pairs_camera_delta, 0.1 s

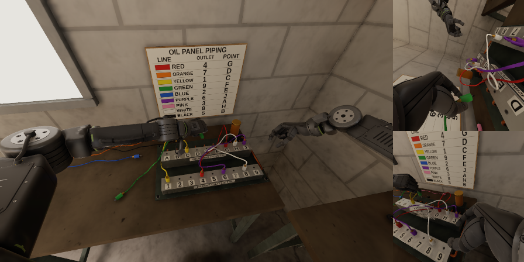R 297 40 541, -60 74 31, -21 -52 83, 17, tips 13 19 105, 13 60 105, 5 37 62, -8 34 56, -18 33 50. L 18 10 619, 10 22 97, -92 40 1, 4, tips 15 -28 104, 13 -52 105, 6 -38 53, -8 -36 47, -18 -35 43. Base. Head 0 42. Camera 571, 0 -74 -67

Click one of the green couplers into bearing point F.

R: position x=+0 y=+0 z=+0 rotation rx=+0.0 ry=-0.1 rz=+0.0 grip=+1 thumb thumb_x=+0 thumb_y=+0 thumb_z=+0 index index_x=+0 index_y=+0 index_z=+0 middle middle_x=+0 middle_y=+0 middle_z=+0 ring ring_x=+0 ring_y=+0 ring_z=-1 little little_x=+0 little_y=+0 little_z=+0 | L: position x=+42 y=+4 z=-4 rotation rx=+4.7 ry=-11.7 rz=+1.7 grip=-4 thumb thumb_x=+0 thumb_y=-8 thumb_z=-2 index index_x=+1 index_y=+8 index_z=-2 middle middle_x=+0 middle_y=+0 middle_z=+0 ring ring_x=+0 ring_y=+0 ring_z=+0 little little_x=+0 little_y=+0 little_z=+0 | base forward=+0 left=+0 turn_left=+0.0
